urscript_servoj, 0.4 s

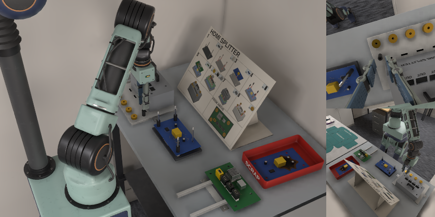R joints -34 44 22 94 -22 45 67, 369 413 929, 0 1 -100, 1 100 1, 27. Torso joints 421. Base. Camera -137 -770 1970, 34 69 -64, 89 -45 0
servoj([-0.6013, 0.7728, 0.3915, 1.6492, -0.3822, 0.7882, 1.1722])
rq_move(205)
set_torso([0.421])
set_base([0.000, 0.000, 0.0000])

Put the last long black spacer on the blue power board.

servoj([-0.6095, 0.7979, 0.3799, 1.6500, -0.3900, 0.7605, 1.1774])
set_base([0.000, 0.000, 0.0001])
